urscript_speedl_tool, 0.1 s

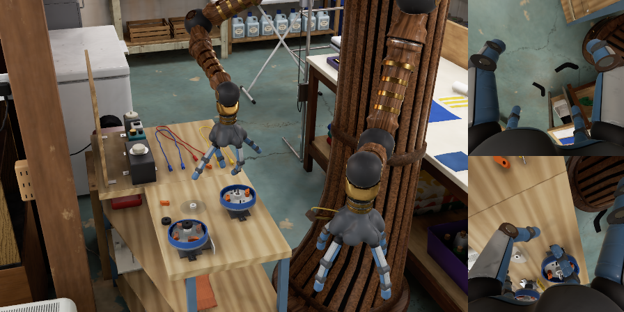R -27 995 1697, 0 100 -1, 64 0 -77, 40, tips 0 -30 179, 146 0 158, 0 30 179, -146 0 157. L 286 910 1059, 0 100 0, -58 0 82, 195, tips 0 110 179, 110 0 179, 0 -110 179, -110 0 179. Base. Camera 1089, 0 49 87, 100 1 0

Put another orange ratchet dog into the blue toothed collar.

speedl(in_tool([0.069, -0.218, 0.041, -0.02, 0.09, -0.56]), a=5) # right
rq_move(202) # right
set_thumb([0.000, 0.000, 0.000]) # right
set_index([0.000, 0.000, 0.000]) # right
set_middle([0.000, 0.000, 0.000]) # right
set_ring([0.000, 0.000, 0.000]) # right
speedl(in_tool([0.000, 0.000, 0.000, 0.00, 0.00, 0.00]), a=5) # left
rq_move(0) # left
set_thumb([0.000, 0.000, 0.000]) # left
set_index([0.000, 0.000, 0.000]) # left
set_middle([0.000, 0.000, 0.000]) # left
set_ring([0.000, 0.000, 0.000]) # left
set_base([0.000, 0.000, 0.00])
